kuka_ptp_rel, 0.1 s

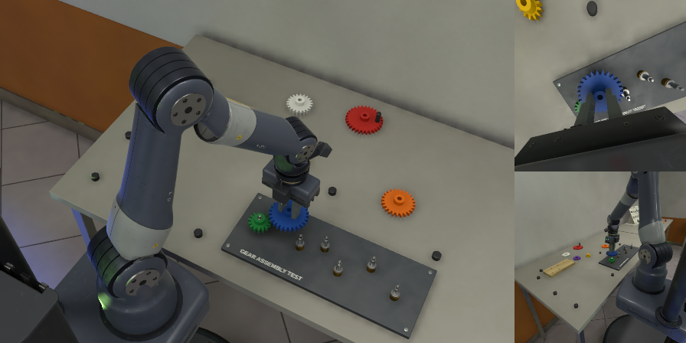R joints 27 25 107 0 47 -22, 379 -163 80, 1 0 -100, -11 -99 0, 22. Torso joints 457. Base. Camera -330 -480 1177, 54 30 -78, 49 -87 0

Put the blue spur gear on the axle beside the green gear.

PTP_REL {A1 0.02, A2 0.40, A3 0.26, A4 0.01, A5 -0.66, A6 -0.03}
GRIP(0.0)
